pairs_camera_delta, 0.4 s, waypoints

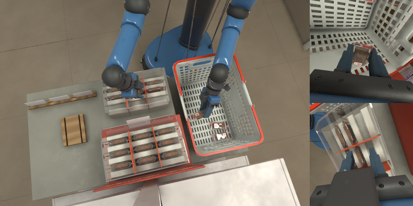R -65 -50 928, 33 17 93, -3 98 -17, 36. L 242 46 1045, -14 77 62, 27 63 -73, 35. Base. Camera 1210, 0 -27 -96

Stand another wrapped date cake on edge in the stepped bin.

R: position x=+54 y=+4 z=-10 rotation rx=+6.3 ry=+6.9 rz=+2.4 | L: position x=-9 y=-25 z=-22 rotation rx=-5.3 ry=+11.0 rz=+12.0 grip=-1 | base forward=+0 left=+0 turn_left=+0.0
